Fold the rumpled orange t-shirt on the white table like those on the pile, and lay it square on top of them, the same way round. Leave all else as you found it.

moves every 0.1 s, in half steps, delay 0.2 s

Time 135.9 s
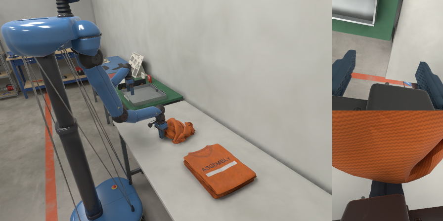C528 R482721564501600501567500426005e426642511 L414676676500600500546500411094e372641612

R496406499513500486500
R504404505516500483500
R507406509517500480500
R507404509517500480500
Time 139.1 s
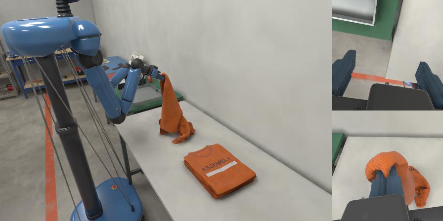C528 R491612575560558555568500426005e422643510 L414676676500600500546500411094e372641612

hold
hold
hold
hold
hold
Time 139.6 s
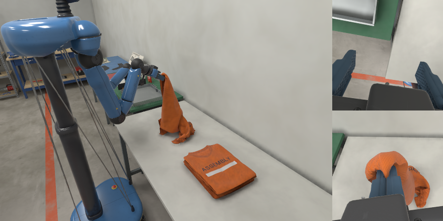C528 R491612575560558555568500426005e422643510 L414676676500600500546500411094e372641612

hold
L508502483499506498500
L515508466500512494495
L524512447501520489500
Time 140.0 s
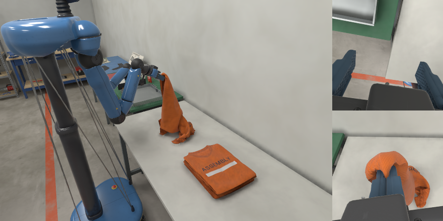C528 R491612575560558555568500426005e422643510 L414676676500600500546500411094e372641612

L530514431501526487492
L534516424501526487500
L535516426501526487489
L533516426498528486500
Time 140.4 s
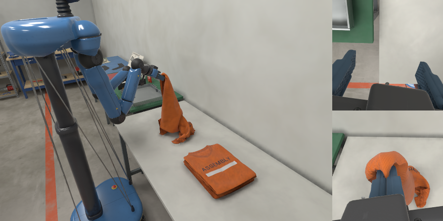C528 R491612575560558555568500426005e422643510 L420679663508600500530497405091e369643604

L533518426498528486497
L535518426500526485500
L535516426500528485497
L533514426498528486500
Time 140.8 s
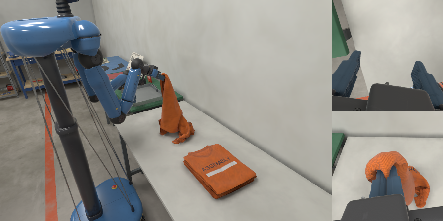C528 R491612575560558555568500426005e422643510 L427683647517598497510495401080e363645595

L532516424499526488497
L534516424501526487500
L533516426500528485496
L533516426498528486500
